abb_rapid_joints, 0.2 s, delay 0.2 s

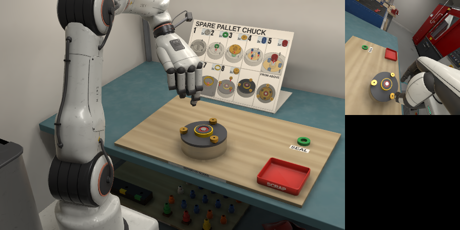R joints -15 16 93 -68 120 94, 538 10 193, 0 -1 -100, -46 -89 1, 22, tips 21 36 177, 22 97 178, 9 62 106, -14 57 94, -30 56 85. Torso joints 481. Base. Camera -450 -595 776, 72 49 -49, 53 -85 -6
MoveAbsJ [-15.0,16.1,92.9,-67.9,119.8,94.5], vmax, fine, tool0;
g_MoveTo 21.9;
Set_thumb [21.3,36.1,176.5];
Set_index [21.7,97.0,178.2];
Set_middle [9.1,61.7,105.7];
Set_ring [-14.1,57.3,94.1];
Set_little [-29.9,55.5,84.6];
Set_torso [481.3];
Set_base [0.0,0.0,0.0];

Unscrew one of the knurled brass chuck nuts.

MoveAbsJ [-9.7,24.8,84.6,-61.8,133.8,111.2], vmax, fine, tool0;
g_MoveTo 21.6;
Set_thumb [21.2,36.6,176.2];
Set_index [21.4,96.7,177.8];
Set_middle [9.1,61.7,105.8];
Set_ring [-14.1,57.4,94.2];
Set_little [-30.0,55.1,84.3];
